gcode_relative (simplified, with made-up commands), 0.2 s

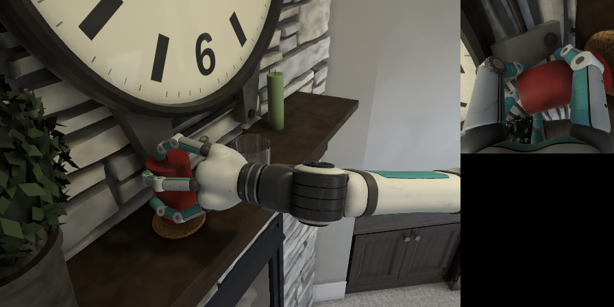R 887 -12 1701, 86 -51 -7, 47 84 -29, 74, tips 0 -42 146, 58 -24 148, 28 48 147, -21 32 146, -25 -8 144. Camera 781 433 1989, -1 -85 -52, -99 7 -10

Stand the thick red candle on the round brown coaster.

G91 G1 X0.5 Y0.1 Z-0.2 A0.0 B0.0 C0.0 S59.3
